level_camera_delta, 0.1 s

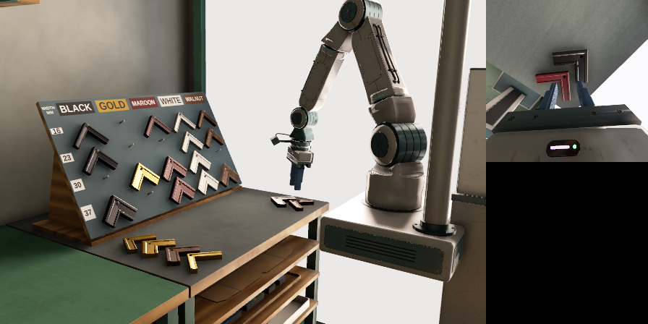R 179 378 1487, -8 99 6, -21 -8 97, 38. Camera 449, 0 20 98, 100 -1 0

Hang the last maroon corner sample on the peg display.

R531515506494500491500
